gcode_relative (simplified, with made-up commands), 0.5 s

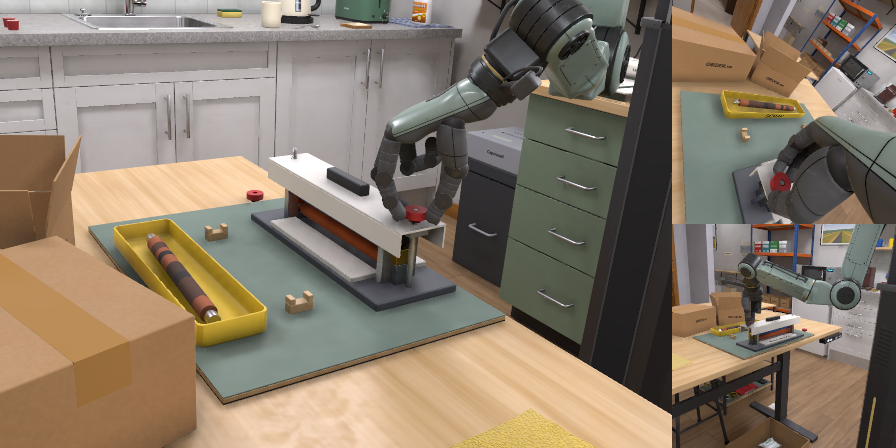R 452 281 128, 1 1 -100, 88 -47 0, 21, tips 20 35 149, 31 75 149, 8 75 150, -14 52 68. Base. Camera 714 1079 421, -19 -91 -36, -98 18 5

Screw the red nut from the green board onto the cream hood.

G91 G1 X-0.1 Y0.5 Z0.0 A-0.3 B0.0 C-7.9 S23.3
M100 (thumb) -0.9 -13.0 3.0
M100 (index) 0.5 4.6 1.1
M100 (middle) -0.4 7.5 2.5
